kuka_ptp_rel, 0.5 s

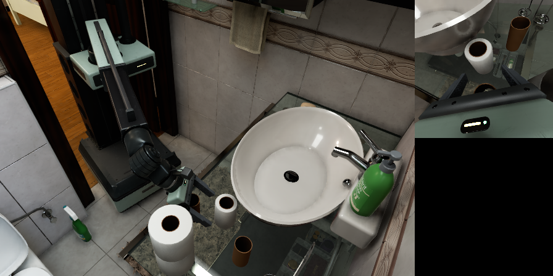R joints 16 312 37 -71 -67, 970 -113 62, 47 46 -75, 70 -72 0, 94. Torso joints 539. Camera 1325 -420 809, -55 46 -69, 64 77 1

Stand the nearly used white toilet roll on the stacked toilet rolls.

PTP_REL {A1 0.01, A2 0.1, A3 0.20, A4 0.04, A5 -0.08}
SET_torso({t1 2.2})
